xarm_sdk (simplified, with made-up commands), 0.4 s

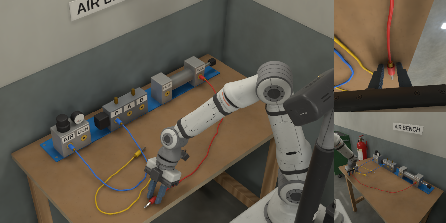R 352 349 15, -6 42 -91, -99 -14 -1, 26. Base. Camera -517 1037 1314, 58 -50 -64, -64 -77 1
arm.set_servo_cartesian([351.7, 349.3, 15.2, -179.6, 25.1, -81.5])
arm.set_gripper_position(201)
base.move(0.0, 0.0, 0.0)

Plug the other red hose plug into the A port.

arm.set_servo_cartesian([351.7, 349.4, 15.0, -179.6, 25.1, -81.5])
arm.set_gripper_position(1)
